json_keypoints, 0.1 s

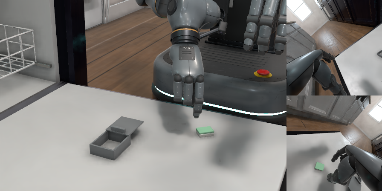R 421 17 82, 0 2 -100, 91 41 1, 25, tips 17 18 124, 26 74 125, 6 44 75, -13 41 67. L 513 166 291, 0 0 -100, -100 0 0, 96, tips 17 13 122, 29 -106 123, 6 -107 125, -18 -107 121. Camera 1179 274 473, -81 -40 -42, -45 89 2
{"right": {"points": [421.2, 13.6, 202.2, 400.3, 7.5, 82.1, 440.9, 25.7, 82.4], "thumb": [17.1, 17.8, 123.8], "index": [26.0, 73.7, 125.0], "middle": [5.6, 43.9, 75.1], "ring": [-13.1, 40.6, 66.7]}, "left": {"points": [512.6, 165.5, 411.2, 454.7, 165.6, 291.2, 570.7, 165.6, 291.3], "thumb": [16.8, 12.6, 122.0], "index": [29.1, -106.0, 123.5], "middle": [5.6, -106.9, 124.6], "ring": [-18.0, -107.0, 121.0]}}

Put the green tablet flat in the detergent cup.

{"right": {"points": [415.3, 37.4, 177.1, 394.5, 31.6, 56.9, 434.5, 51.2, 57.3], "thumb": [17.0, 18.0, 123.7], "index": [26.2, 73.9, 125.1], "middle": [5.6, 43.9, 75.8], "ring": [-13.1, 40.7, 66.8]}}
